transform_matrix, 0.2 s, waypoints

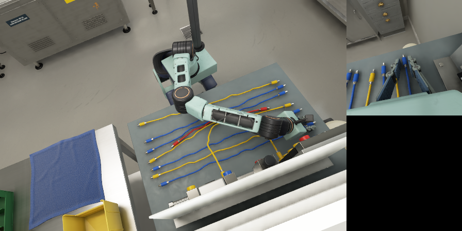R 662 249 27, 9 75 -65, 99 -13 0, 25. Camera 803 -270 934, -47 5 -88, 45 87 -19
matrix: 0.085 0.992 0.092 0.662 0.648 -0.125 0.751 0.249 0.756 -0.005 -0.654 0.027; gripper: 0.025

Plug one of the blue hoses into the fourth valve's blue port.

matrix: 0.084 0.992 0.091 0.662 0.646 -0.123 0.753 0.249 0.758 -0.004 -0.652 0.025
